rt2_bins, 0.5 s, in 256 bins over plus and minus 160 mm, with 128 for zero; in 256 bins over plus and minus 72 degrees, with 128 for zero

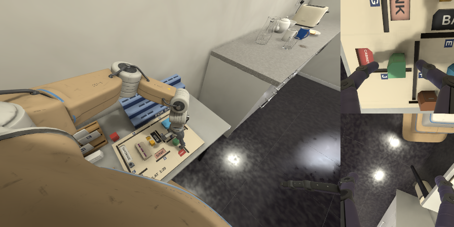R 281 -303 279, 0 0 -100, 0 100 0, 126, tips 0 -74 146, 0 74 147. L 350 146 48, -2 0 -100, 40 92 -1, 63, tips 0 40 146, 0 -40 147. Base. Head 29 52. Camera 84 35 665, 54 30 -79, 48 -88 0

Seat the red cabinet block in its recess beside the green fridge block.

0 128 128 128 128 128 128 0 128 128 128 128 128 128 116 158 155 128 128 146 128 128 128 128 128 128 128 128 128 128 128 128
